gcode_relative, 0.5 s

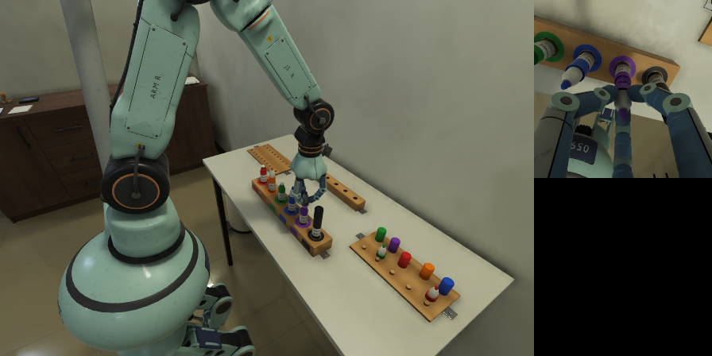R 357 -65 138, 0 1 -100, -21 -98 -1, 13, tips 0 -14 146, 12 7 146, -13 8 146. Base. Camera -7 -508 609, 39 72 -58, 87 -49 -2

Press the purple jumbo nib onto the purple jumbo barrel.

G91 G1 X-0.6 Y-0.7 Z-29.1 A0.0 B0.0 C0.0 S0.1
